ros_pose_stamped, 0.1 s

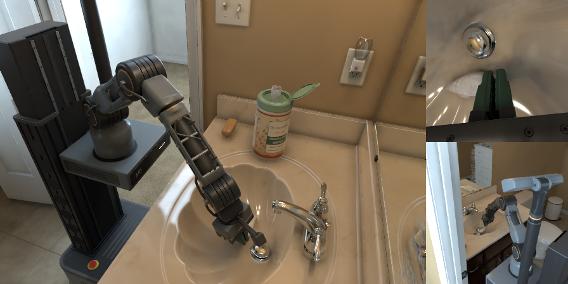R 591 -186 813, 27 13 -95, -34 -92 -22, 3. Camera 692 -672 1493, -28 75 -59, 94 35 0
pose: {position: {x: 0.5908, y: -0.1855, z: 0.8125}, orientation: {x: -0.971, y: 0.184, z: -0.122, w: 0.091}}
gripper: {position: 0.0030}

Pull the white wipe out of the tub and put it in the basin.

pose: {position: {x: 0.5902, y: -0.1998, z: 0.7946}, orientation: {x: -0.971, y: 0.194, z: -0.104, w: 0.088}}
gripper: {position: 0.0000}
